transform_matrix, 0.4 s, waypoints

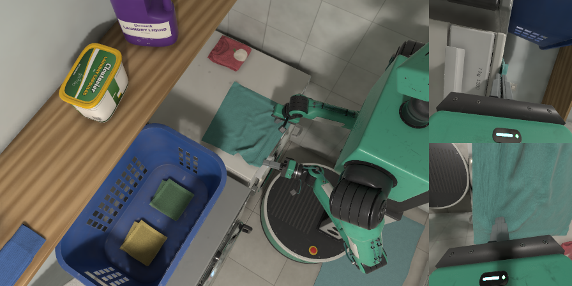R 390 -115 16, 28 -2 -96, 94 23 27, 0. L 347 85 6, 98 20 -7, 7 1 100, 3. Base. Camera 293 577 1403, 19 -31 -93, -87 -49 -2
right matrix: -0.213 0.936 0.281 0.390 0.974 0.227 -0.016 -0.115 -0.079 0.270 -0.959 0.016; gripper: 0.000
left matrix: -0.198 0.071 0.978 0.347 0.980 0.012 0.198 0.085 0.002 0.997 -0.072 0.006; gripper: 0.003
base: 0.000 0.000 0.000

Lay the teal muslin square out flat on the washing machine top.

right matrix: -0.213 0.936 0.280 0.389 0.974 0.228 -0.019 -0.116 -0.082 0.268 -0.960 0.013
left matrix: -0.199 0.071 0.977 0.344 0.980 0.012 0.199 0.085 0.002 0.997 -0.072 0.006; gripper: 0.000
